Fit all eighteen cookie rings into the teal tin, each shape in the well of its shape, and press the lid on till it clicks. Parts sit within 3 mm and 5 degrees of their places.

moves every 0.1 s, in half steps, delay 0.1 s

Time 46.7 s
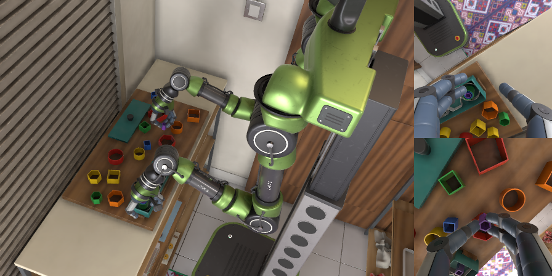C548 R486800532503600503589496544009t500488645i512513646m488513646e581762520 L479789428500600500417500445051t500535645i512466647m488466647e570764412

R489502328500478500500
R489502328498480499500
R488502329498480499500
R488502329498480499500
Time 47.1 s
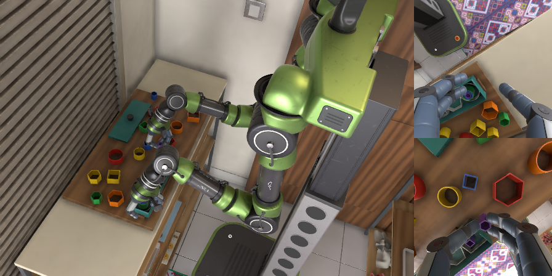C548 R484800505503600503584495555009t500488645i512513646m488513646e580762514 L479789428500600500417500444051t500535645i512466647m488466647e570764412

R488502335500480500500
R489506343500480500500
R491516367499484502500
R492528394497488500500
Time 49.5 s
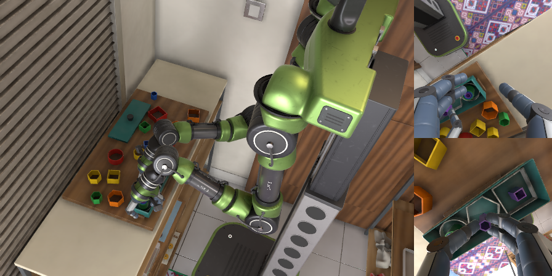C548 R479807469503600504574495567009t500488645i512513646m488513646e571758503 L479789428500600500417500444051t500535645i512466647m488466647e570764412

R500534497
R500528497t500505498i500495498m500495498
Rt500502499i500498499m500498499
R501510496t500499500i500501500m500501500
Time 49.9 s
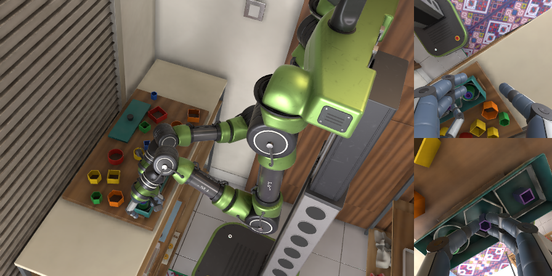C548 R480812469503600504574495567009t500488645i512513646m488513646e571758503 L479789428500600500417500444051t500535645i512466647m488466647e570764412

Rt500498500i500502500m500502500
Rt500497500i500503500m500503500
hold
Ri500502500m500502500
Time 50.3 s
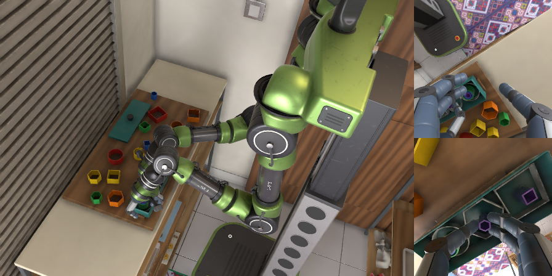C548 R480813469503600504574495567014t500485645i512516646m488516646e571758503 L479789428500600500417500444051t500535645i512466647m488466647e570764412

Rt500498500i500501500
hold
Rt500498500
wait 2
R500494497
R500484497
R500468497
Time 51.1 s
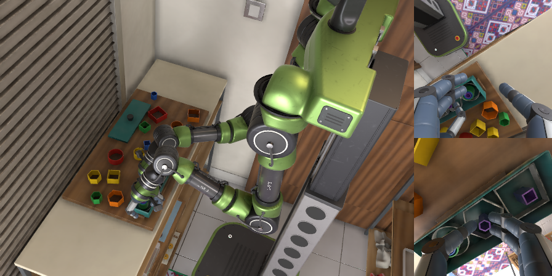C548 R480813469503600504574495567019t500481645i512517646m488517646e571758503 L479789428500600500417500444051t500535645i512466647m488466647e570764412

R499458502t500495500i500505500m500505500
R497452520500504500500t500491500i500509500m500509500
R497454546500508500500 L500504500
R494468582500516500500 L495508522500504500500
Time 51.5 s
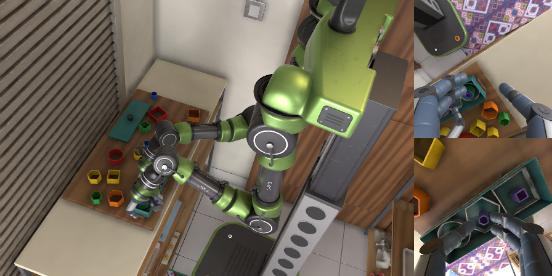C548 R479807470503600504574495567027t500477645i512521646m488521646e571758504 L479789428500600500417500444051t500535645i512466647m488466647e570764412

R491482613501522498500 L490512551500506500500
R490494638501526498500 L482520590500512500500
R487500651500530500500 L476526624501514498500
R489502658500530500500 L470534650501518498500
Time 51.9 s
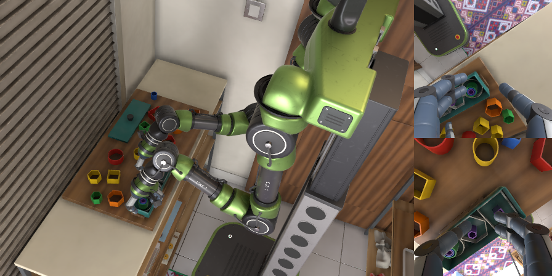C548 R478803485503600503581495559036t500473645i512526646m488526646e573759508 L477791435500600500415500447051t500535645i512466647m488466647e567765412

R488502659500530500500 L469536664503520500500
R490502661500530500500 L468536672503522500500
R488502659502532501500 L468536674503522500500
R488502659502532501500 L467536676504522498500
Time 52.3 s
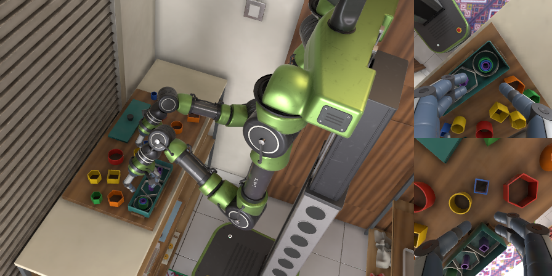C548 R477803511504600501589496545037t500473645i512526646m488526646e574760515 L473796460501600500410500456051t500535645i512466647m488466647e555765417

R488500659502532501500 L467534676504522498500
R490500661502530501500 L468528672504522498500
R490502661503530500500 L470520663503520500500
R490500661503530500500 L476522637503516500500
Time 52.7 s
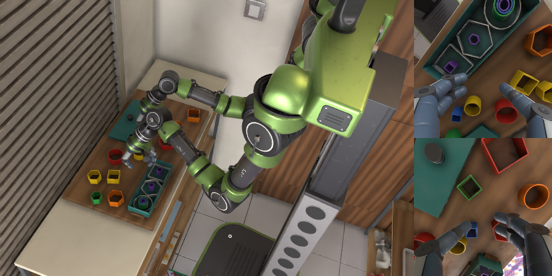C548 R475803537504600501596496528037t500473645i512526646m488526646e572759521 L468801488502600500406502467051t500535645i512466647m488466647e542763430

R490500661502530501500 L480526605503512500500
R490500661502532501500 L487522564503508500500
R488500659502532501500
R489502655502530501500
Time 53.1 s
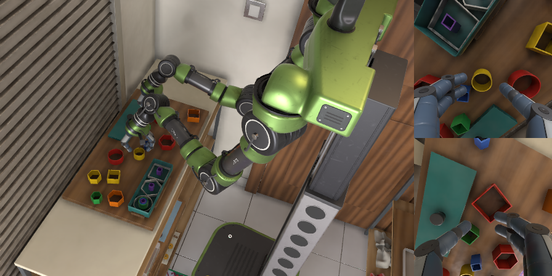C548 R473803563503600500599497512037t500473645i512526646m488526646e567756530 L464805507502600500403502474051t500535645i512466647m488466647e534759442

R491504646502528501500
R494516623502524501500
R495526596502518501500
R497524559500512500500
